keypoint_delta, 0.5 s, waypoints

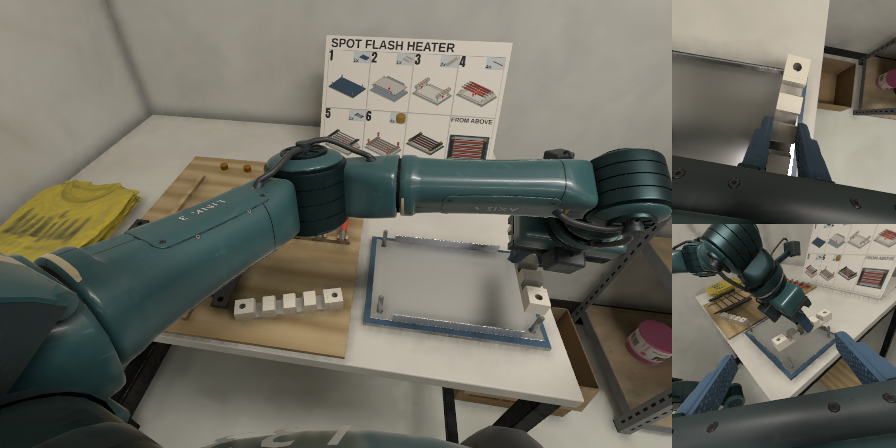R 395 276 179, -70 31 65, 68 0 73, 110. L 290 373 329, 12 90 41, 97 -2 -23, 25. Base. Camera 471, 0 68 73, 100 0 0

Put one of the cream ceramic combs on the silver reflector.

R500500500500500499500500499 L521512495469501509518500494
